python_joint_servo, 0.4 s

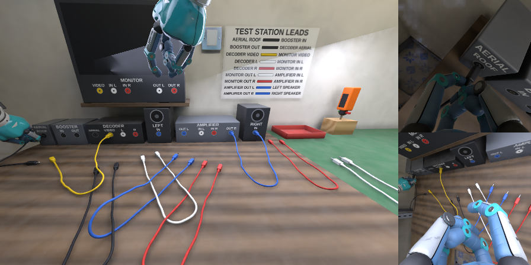R joints 104 34 -76 103 -107 60 56, 477 71 1084, 47 45 -76, -55 -52 -66, 0, tips 0 17 97, 15 0 123, 0 -16 72, -15 0 123. L joints 57 70 -72 55 -98 32 4, 627 624 861, 62 19 -76, 78 -9 62, 0, tips 0 -17 96, 5 0 118, 0 16 72, -3 0 117. Torso joints 427. Base. Head 0 20. Camera 169 0 1060, 94 0 -34, 0 -100 0
right.servo_j([1.810, 0.597, -1.329, 1.794, -1.872, 1.051, 0.980])
right.gripper.move(0.000)
right.move_thumb(0.000, 0.017, 0.097)
right.move_index(0.015, 0.000, 0.123)
right.move_middle(0.000, -0.016, 0.072)
right.move_ring(-0.015, 0.000, 0.123)
left.servo_j([1.001, 1.223, -1.261, 0.964, -1.711, 0.552, 0.074])
left.gripper.move(0.000)
left.move_thumb(0.000, -0.017, 0.096)
left.move_index(0.005, 0.000, 0.118)
left.move_middle(0.000, 0.016, 0.072)
left.move_ring(-0.003, 0.000, 0.117)
torso.move(0.427)
base.move(0.000, 0.000, 0.000)
head.move(0.002, 0.352)

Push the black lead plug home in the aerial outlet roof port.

right.servo_j([1.806, 0.596, -1.330, 1.785, -1.869, 1.047, 0.970])
right.move_thumb(0.000, 0.024, 0.085)
right.move_middle(0.000, -0.017, 0.080)
left.servo_j([1.032, 1.146, -1.240, 0.840, -1.660, 0.568, -0.027])
left.move_thumb(0.000, -0.023, 0.085)
left.move_index(-0.010, 0.000, 0.108)
left.move_middle(0.000, 0.017, 0.079)
left.move_ring(0.010, 0.000, 0.108)
